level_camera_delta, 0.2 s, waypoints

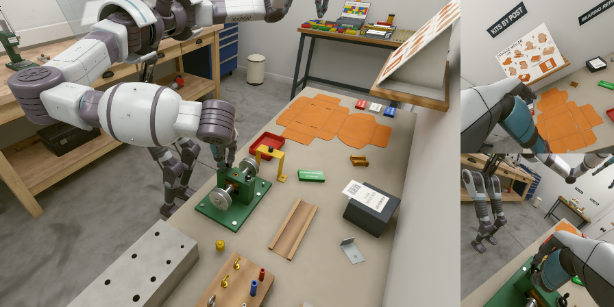R -18 524 604, 1 100 0, 27 -1 96, 5, tips 21 44 153, 33 73 155, 6 65 153. L 292 193 1153, 0 100 0, -91 0 42, 119, tips 22 14 152, 30 -130 154, 6 -130 154. Base. Camera 656, 0 63 78, 100 0 0

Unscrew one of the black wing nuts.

R503499502500500500501t500500500i501500500m500501500 L501500501500500500500 B500500500
